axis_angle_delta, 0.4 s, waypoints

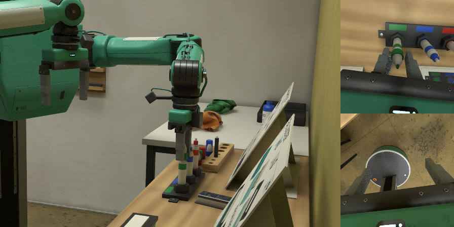R 458 -202 255, 0 0 -100, 0 -100 0, 110. L 678 1 114, 0 0 -100, -24 97 0, 33. Base. Camera 1360 -1026 453, -57 80 -19, 81 58 4

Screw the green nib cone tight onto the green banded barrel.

right position: 0.0 0.0 0.0; rotation: -0.64 0.77 -0.10 0.1
left position: 0.0 0.0 0.0; rotation: 0.00 0.00 1.00 54.9
